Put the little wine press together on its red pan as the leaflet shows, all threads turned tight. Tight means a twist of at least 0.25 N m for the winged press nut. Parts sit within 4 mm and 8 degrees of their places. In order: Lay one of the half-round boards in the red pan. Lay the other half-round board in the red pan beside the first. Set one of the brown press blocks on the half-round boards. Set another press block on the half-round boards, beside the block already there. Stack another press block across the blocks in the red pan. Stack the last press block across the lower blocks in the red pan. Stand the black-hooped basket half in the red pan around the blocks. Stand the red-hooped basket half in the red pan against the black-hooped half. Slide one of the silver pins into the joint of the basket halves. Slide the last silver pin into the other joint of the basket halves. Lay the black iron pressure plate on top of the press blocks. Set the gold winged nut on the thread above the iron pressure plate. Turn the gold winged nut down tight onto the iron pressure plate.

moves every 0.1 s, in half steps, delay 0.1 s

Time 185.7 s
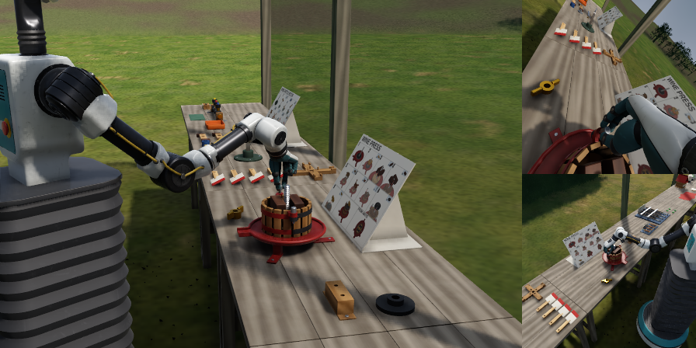C515 R513624672502600505533495594006t516534624i524554625m506556625r490542556l478541551e439593607

R497506500i497490496r500501500
R497504500
hold
R497498500
hold
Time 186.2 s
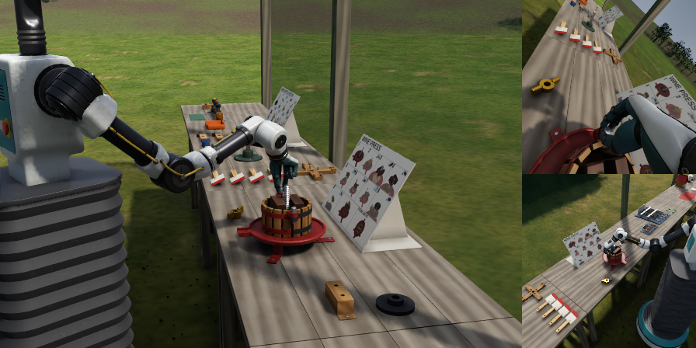C515 R513626672503600505533494594006t516534624i524554625m506556625r490543556l478541551e439593606

hold
hold
Rt501515495i497491497m500492497
Rt500506499i499496499m500497499
Rt500499500i500501500m500501500
Rt500497500i500503500m500503500
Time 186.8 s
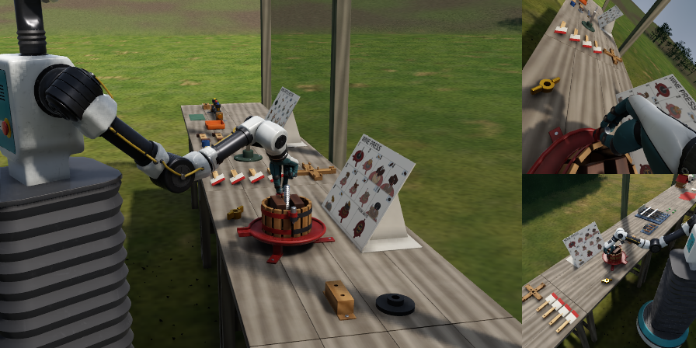C515 R513626672503600505533494594008t515533625i524554626m506556626r490543556l478541551e439593606

Rt500496499i500505499m500505499
Rt500486499i501516499m500516499r500499502l500500502
Rt500483500i500522499m500521499r500498506l500499503
Rt500487500i500518500m500516500r500499505l501498506
Rr500499503l500499503
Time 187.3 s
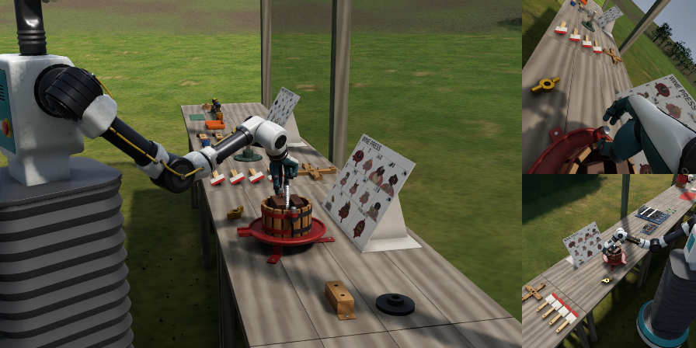C515 R513626672503600505533494594045t515517624i524576625m506577625r490541561l478540554e439593606

Ri499502501r500500502
Rr500500502l500500502
R497492500r500500502
R497486500r500500502
R498476501r500500502l501500502
R497468500
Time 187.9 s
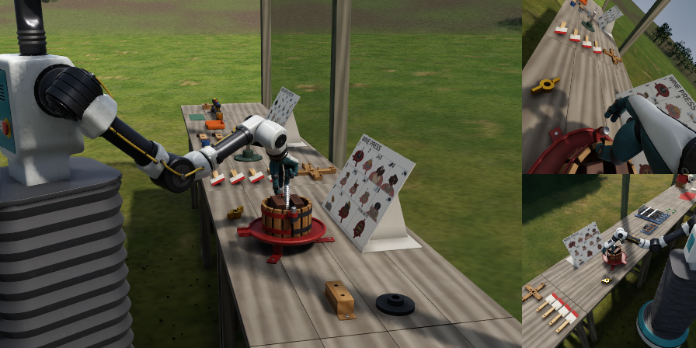C515 R513624672503600505533495594049t515515624i523578626m506579625r490541564l478540558e439593607

R499448496
R502430487r500499501
R516428460498504501500
R528442431498508501500
R539470410497510500500
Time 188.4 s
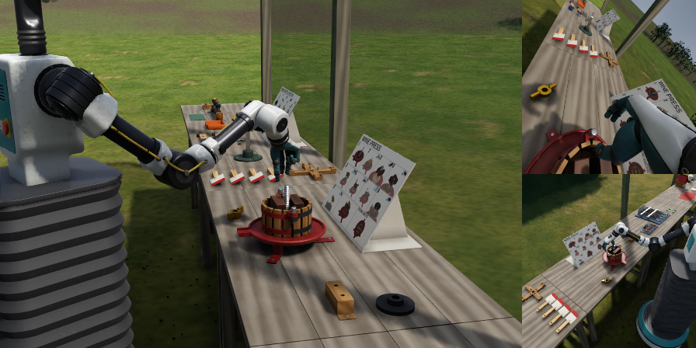C515 R515611667503600504535495593049t515515624i523578626m506579625r490540566l479540559e444591603

R541494403497510500500
R542514401497512503500
R542524404498512501500
R539532407498510501500
R538538408498510501500
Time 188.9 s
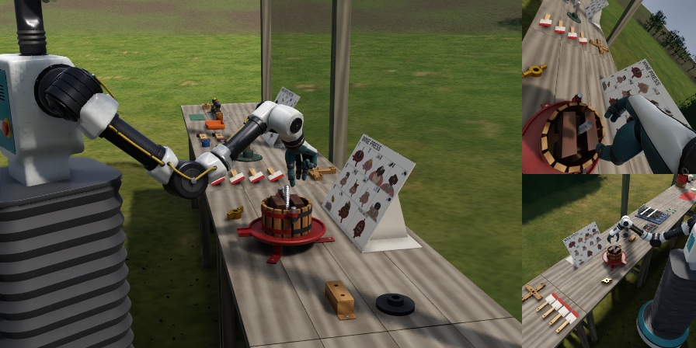C515 R527612642502600502544497590049t515515624i523578626m506579625r490540566l479540559e451594583

R537546411498510501500
R537552411498510501500
R536556415497510500500
R535560418497510500500
R532566426498508501500
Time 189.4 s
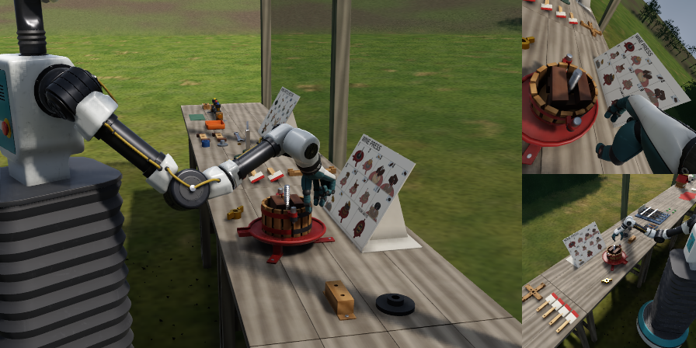C515 R537626618501600501552499585049t515515624i523578626m506579625r490540566l479540559e453594567

R528572431498508501500
R520566446499506498500
R513554466499504498500
R504538483
R499524496
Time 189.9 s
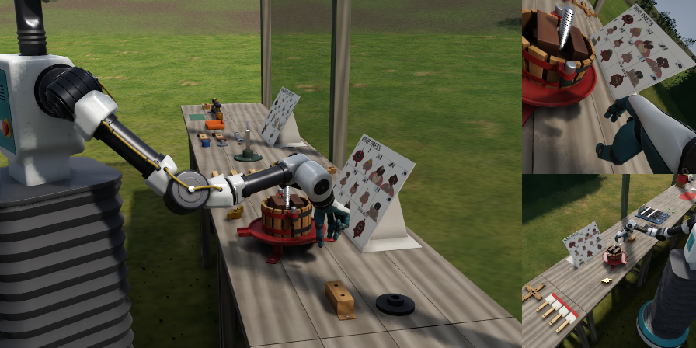C515 R543644604500600500557500582049t515515624i523578626m506579625r490540566l479540559e454593563

R497510500
hold
hold
hold
B504496495
B513489485
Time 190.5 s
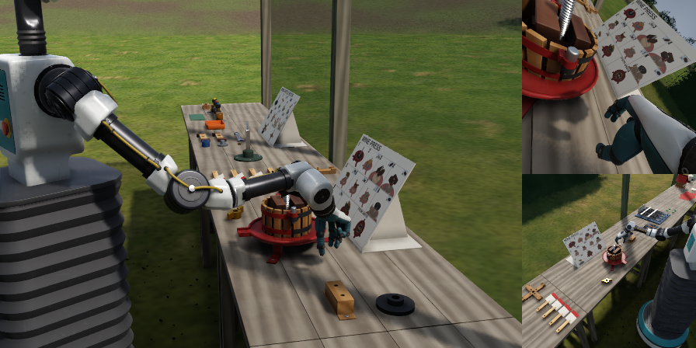C515 R543646604500600500557500582049t515515624i523578626m506579625r490540566l479540559e455593563

B523480472
B532472462
B538466455
B540464452
B538465452
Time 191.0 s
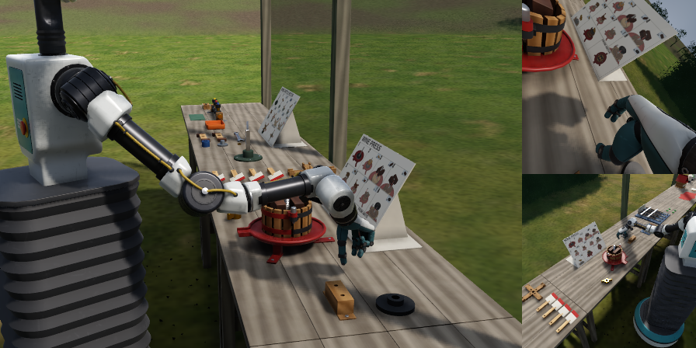C515 R562646581500600500566500575049t515515624i523578626m506579625r490540566l479540559e471593550

B535469456
B529475464
B520483476
B509491488
hold
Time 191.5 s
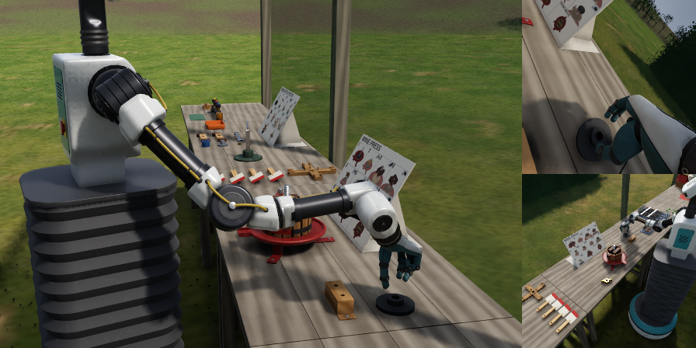C515 R579647554500600500575500566049t515515624i523578626m506579625r490540566l479540559e481593536

hold
hold
hold
hold
hold
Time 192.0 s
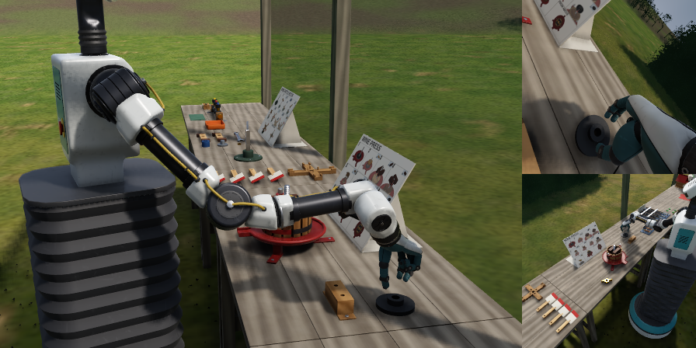C515 R578646554500600499575500566049t515515624i523578626m506579625r490540566l479540559e482593537

hold
hold
hold
hold
R497504503t500491501i500510500m501510501
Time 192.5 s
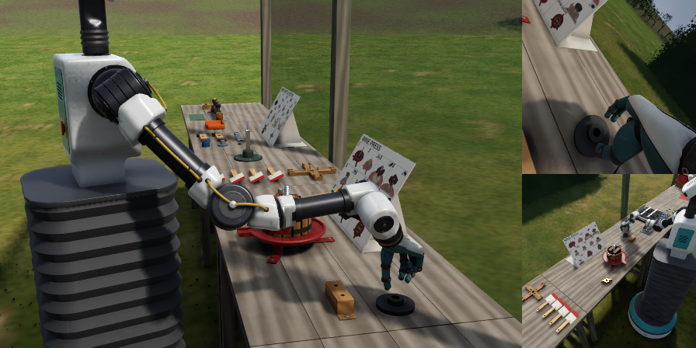C515 R578646554500600500576500566049t515515624i523578626m506579625r490540566l479540559e482593537

R498514504t500479501i500522500m501522501
R498520504m500520500
R500518503t500488499
R497514503m500503499
R497506503502502499500
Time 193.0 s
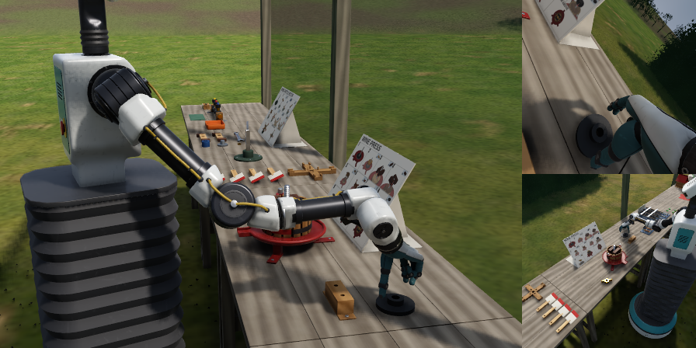C515 R578651554500600500576500566091t515494625i523600626m506600625r490540566l479540559e482593539

hold
R497498500
hold
hold
R497508503t500506500i500495500m500494500
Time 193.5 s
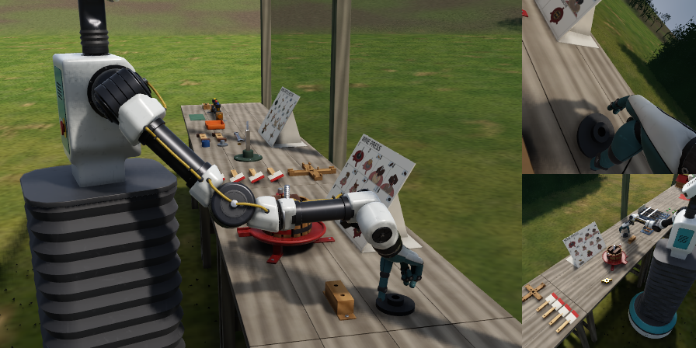C515 R578652554500600500576500565092t515493624i523600626m506600625r490540566l479540559e482593539

R497522503497500500500t500512500i500489500m500488500
R496526501t500512500i500490500m500488500
R497520500t500511500i500491499m500488500
Rt500512500i500490500m500488500
R497500500t500512500i500489500m500488500
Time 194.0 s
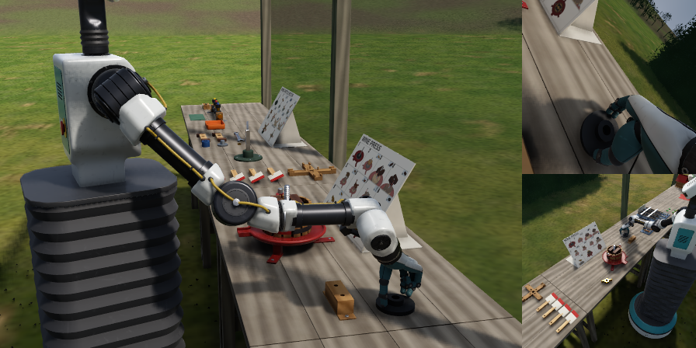C515 R579658554500600499576500565063t515508625i523587625m506585625r490540566l479540559e483592542

Rt500510500i500488500m500488500
Rt500509500i500488500m500488500
R496498501t500509500i500488500m500493500
Rt500509500i500494500m500495500
Rt500500499i500498500m500499500
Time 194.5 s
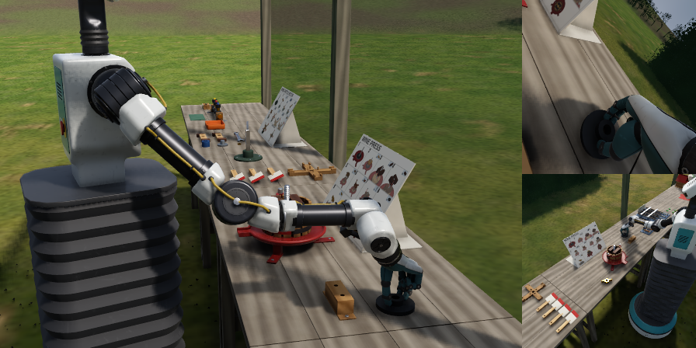C515 R579658554501600499576500565034t515521625i524570626m506570626r490540566l479540559e484592542

Rt501510497i499494498m500494498r500500499l500500499
Rt502521494i499489497m499489496r500500497l500500497
Rt502529491i499485496m499485494
Rr500500497
Rt502528491i498486496r500500497l501501498
R496496501500498500500l501501498
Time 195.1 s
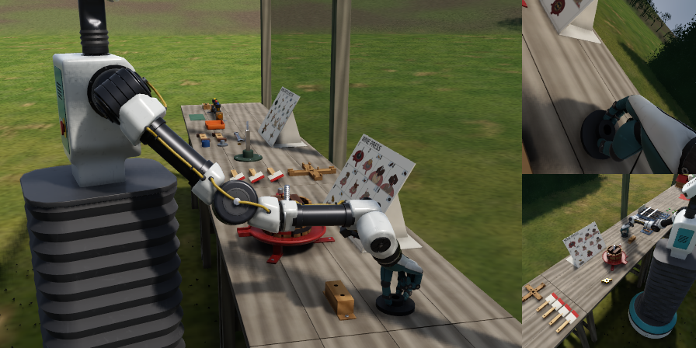C515 R579658554500600499576500565031t516523624i524568625m506568625r490540562l479540556e483592542

Rr500500497l501501498
Rt501524493i498488497m500487495l500500498
Rt500519496i499490498m500489497r500501497l500500498
R497486500t500519495l500500498
R494474500r500501498l500501498
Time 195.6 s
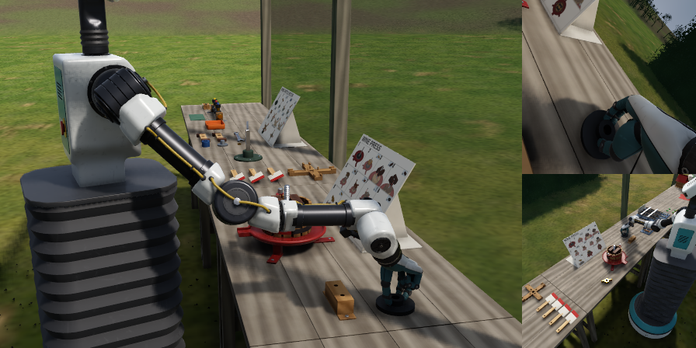C515 R578658554500600500576500565031t515522624i524569626m506569626r490541558l479541553e483592541

R489452499500494500500t501523494i499489497m500488495r500501498
R480430498500486497500t502525492i498487496m500486494
R471410496500480497500t502528492i498486496m500485494r499501499
R462400495500476500500t502528491r499502499
R461396494501474502500
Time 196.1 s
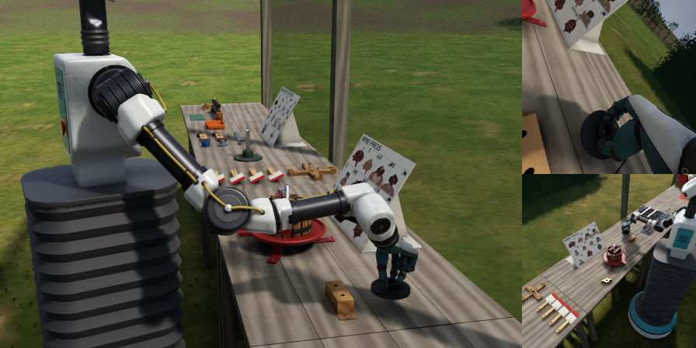C515 R573641553501600499567500574031t515523624i524568625m506568626r490542556l478542551e478594530

R461400494501474502500
R461402494500474500500
R459402495500472500500
R458402494501472502500
R458404494501472502500
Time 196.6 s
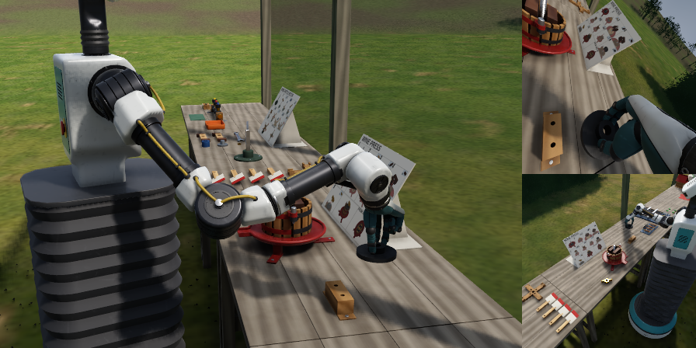C515 R563618551501600499547500588031t515523624i524568625m506568626r490543556l478542551e477586516

R465420496500478500500
R475436498500484500500
R483456499501488502500
R489470499501492502500
R493482501
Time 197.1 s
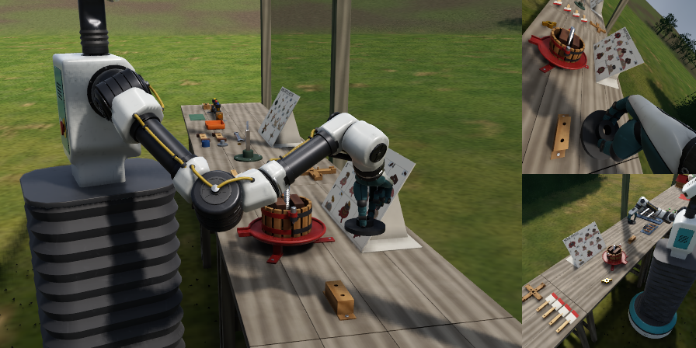C515 R557605550500600500534500594031t515523624i524568625m506568626r490543556l478542551e477579509

hold
hold
hold
B499502503
B496507513
B492514528
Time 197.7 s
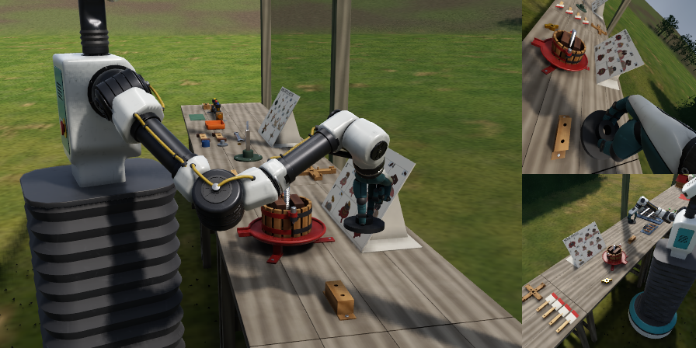C515 R557605553500600500532500595031t515523624i524568625m506568626r490543556l478542551e478579510

Rt504528491 B487521543
B483528555
R493490504 B479533565
B477536571
B476538575
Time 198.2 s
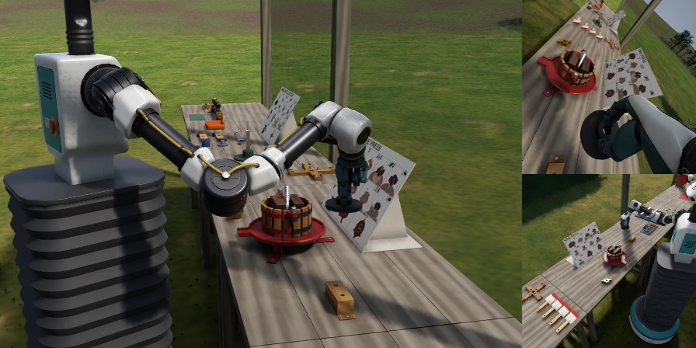C515 R547604595500600500512500599031t516523624i524568625m506568626r490543556l478542551e478579536

B476538576
B477536573
B479533567
B482528557
B486522545
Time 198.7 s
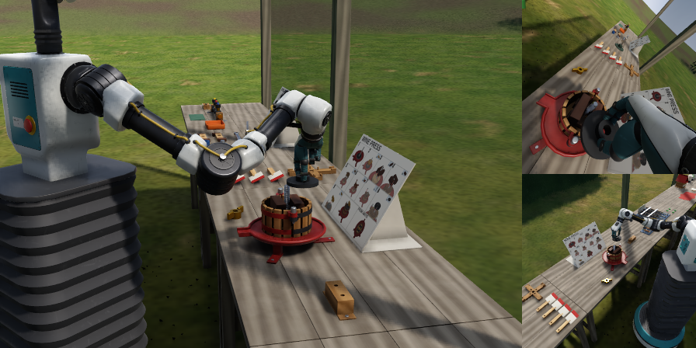C515 R523604641500600500487500599031t516523624i524568625m506568626r490543556l478542551e472579567

B490516532
B495509517
hold
hold
hold
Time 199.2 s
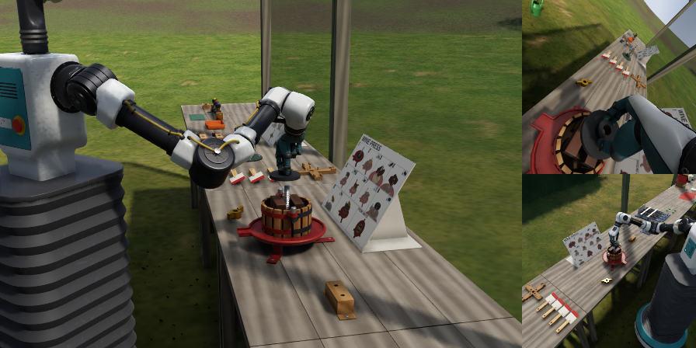C515 R517605650500600500481500598031t516523624i524568625m506568626r490543556l478542551e469579574

hold
hold
Rt501528492m500485494
hold
hold
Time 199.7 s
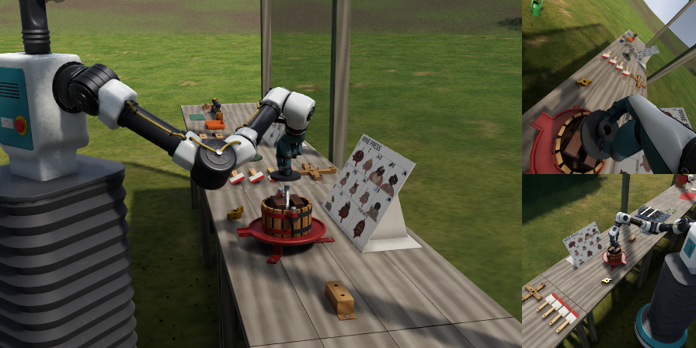C515 R516604651500600500481500598031t515523624i524568625m507568626r490543556l478542551e469579574

R499496498
R499504498
R500510497
R500510497503500500500t503528491
R499504498
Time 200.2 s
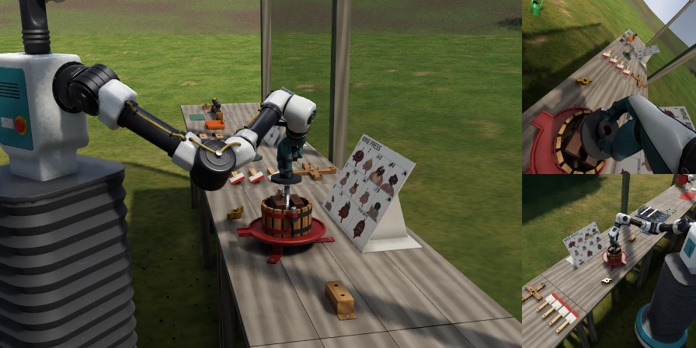C515 R517607650500600500481500598031t515522625i524568625m507568626r490543556l478542551e468580574

hold
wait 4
R496496498
R496500498499502498500
R497504500t504528491i497486496
R497504500
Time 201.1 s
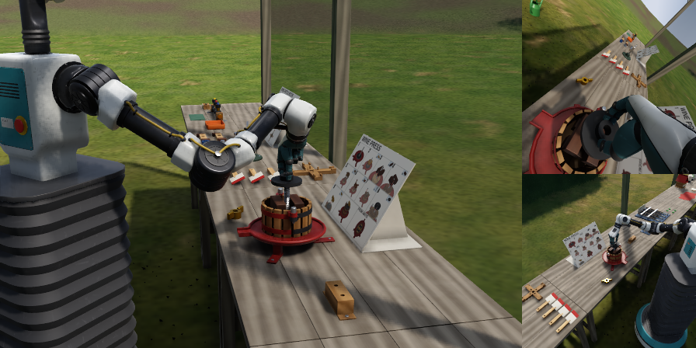C515 R517609650500600500482500598031t515523625i524568625m507568626r490543556l478542551e468581574

R497504500
R497504500
R497504500
R497504500
R496506498
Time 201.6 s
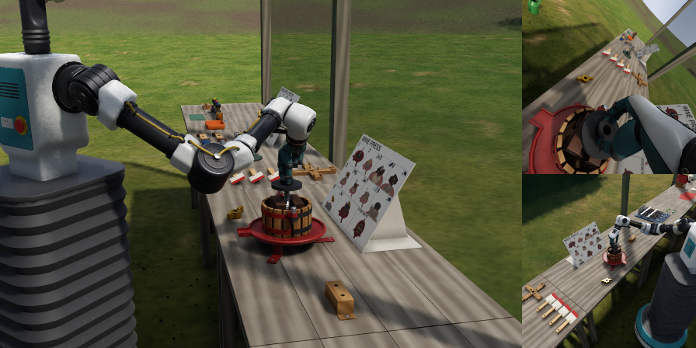C515 R517612650500600500482500598031t516523625i524568626m507568626r490543556l478542551e467582574

R496506498
R496504498
R497504500
R497504500
R496504501
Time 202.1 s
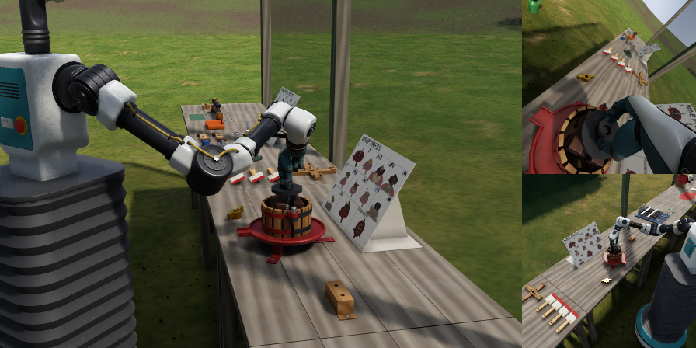C515 R517615650500600500482500598031t516523625i524568626m507568626r490543556l478542551e466583574

R497506500
R497506500
R496504498
R496504498
R497504500
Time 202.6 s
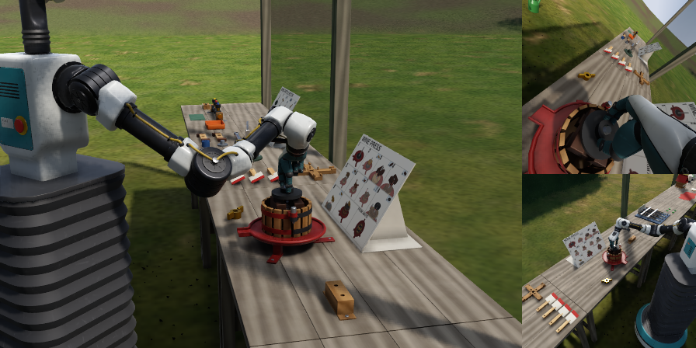C515 R517618650500600500482500598031t516523625i524568626m507568626r490543556l478542551e465584574

R497504500
R496504501
R494504500
R496504498
R497502500
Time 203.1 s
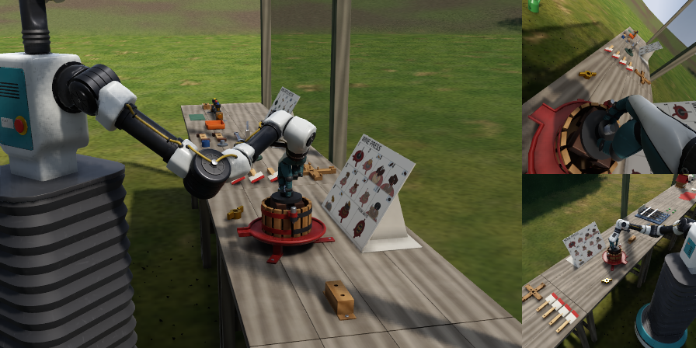C515 R517621650500600500482500598031t516523624i524568626m507568626r490543556l478542551e465585575

hold
R497492500
Rt501528491i498486496
hold
hold
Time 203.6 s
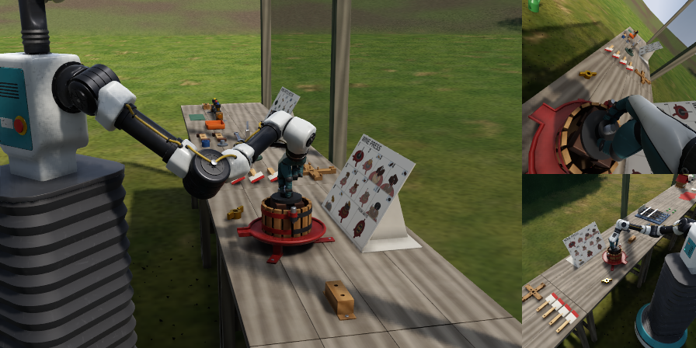C515 R517621650500600500482500598031t516523624i524568626m507568625r490543556l478542551e465585575

hold
hold
R496496498t501516496i499492498m499491497
Rt500501500i500499500m500499500
Rt500498500i500502500m500502500
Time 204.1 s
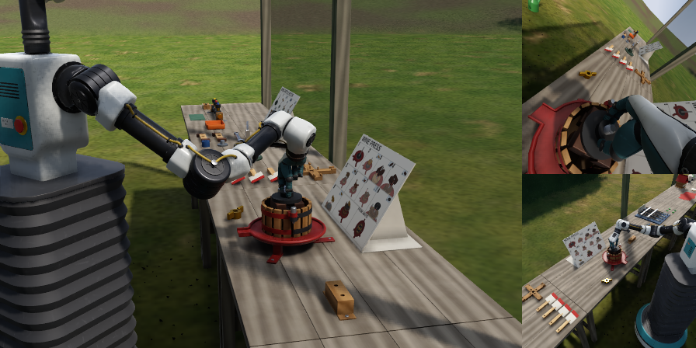C515 R517621650500600500482500598031t515522624i524568626m507568626r490543556l478542551e465585575

Rt500497500i500504500m501504500
Rt500493500i500509500m500509500r500499502l500499502
Rt500481499i500521499m500521499r500498504
Rt500474499i499525500m499528499r501497505l501498505
Rt500480500r500499506l500499503
